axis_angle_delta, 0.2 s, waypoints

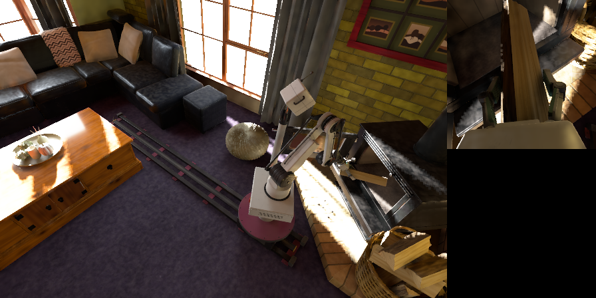R 623 292 139, 79 -14 -59, -18 -98 0, 83. Base. Camera -171 -1064 1602, -13 69 -71, 98 20 1

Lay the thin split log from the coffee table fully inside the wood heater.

position: 5.0 0.9 -2.3; rotation: 0.06 -0.19 -0.98 2.6; gripper: 7.4
base: 0.0 0.0 0.0
